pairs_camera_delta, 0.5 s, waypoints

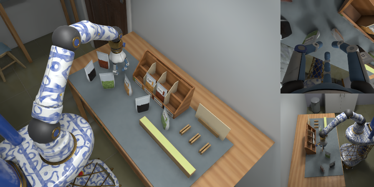R -123 -137 1242, 0 60 80, 66 60 -45, 30, tips 0 -23 147, 20 11 147, -20 12 147. Base. Camera 1078, 0 -61 -79

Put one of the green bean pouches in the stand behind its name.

position x=-78 y=+3 z=+13 rotation rx=-0.1 ry=+20.9 rz=+27.8 grip=+1 thumb thumb_x=+0 thumb_y=+0 thumb_z=+0 index index_x=+0 index_y=+0 index_z=+0 middle middle_x=+0 middle_y=+0 middle_z=+0 | base forward=+0 left=+0 turn_left=+0.0
